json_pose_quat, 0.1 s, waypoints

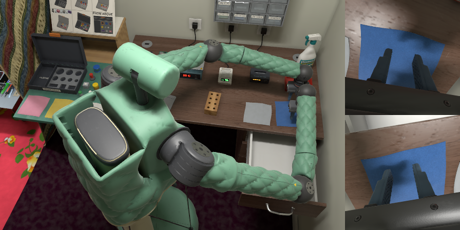R 853 -219 228, 0 -1 -100, -72 69 -1, 35. L 949 -124 228, 0 0 -100, 72 -70 0, 35. Base. Camera -247 -638 1673, 33 49 -81, 79 -62 -5
{"right": {"position": [0.853, -0.219, 0.228], "rotation": [0.002, 0.391, -0.920, 0.006], "gripper": 0.035}, "left": {"position": [0.949, -0.124, 0.228], "rotation": [0.001, -0.921, -0.389, 0.001], "gripper": 0.035}, "base": [0.000, 0.000, 0.000]}

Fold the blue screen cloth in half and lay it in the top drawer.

{"right": {"position": [0.857, -0.215, 0.203], "rotation": [0.000, 0.391, -0.920, 0.007]}, "left": {"position": [0.953, -0.127, 0.203], "rotation": [0.000, -0.921, -0.391, 0.000]}}
